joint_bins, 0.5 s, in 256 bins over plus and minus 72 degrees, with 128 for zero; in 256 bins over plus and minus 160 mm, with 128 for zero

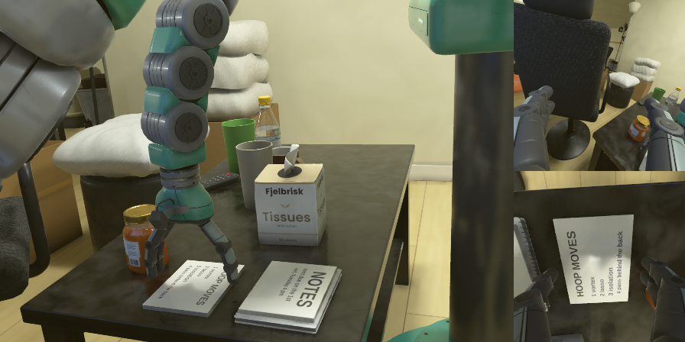R joints -41 30 -4 13 0 13 57, 509 276 31, 1 0 -100, 99 -12 1, 121, tips 0 -70 146, 12 68 147, -12 68 147. L joints 56 32 -1 9 76 33 -36, 686 522 294, 61 -79 -7, -78 -61 15, 126, tips 0 75 145, 12 -74 147, -12 -74 147. Camera 206 982 418, 24 -93 -29, -97 -22 -9

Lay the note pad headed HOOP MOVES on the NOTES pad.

127 129 128 128 128 128 129 243 128 128 128 128 128 128 128 128 128 128 128 128 128 128 128 128 255 128 128 128 128 128 128 128 128 128
